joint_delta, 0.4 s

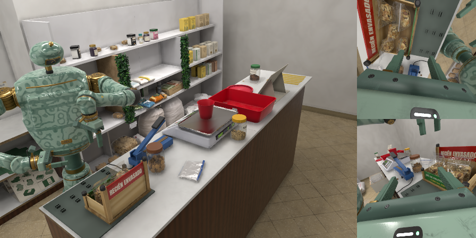R joints 75 44 -112 107 30 32 17, 386 -3 207, 10 99 -4, 99 -10 1, 100. L joints 86 30 -71 93 137 -136 52, 470 142 294, 1 0 -100, -87 -49 -1, 59. Torso joints 533. Base. Camera 1658 102 942, -84 32 -44, 38 92 -5

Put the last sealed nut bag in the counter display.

done
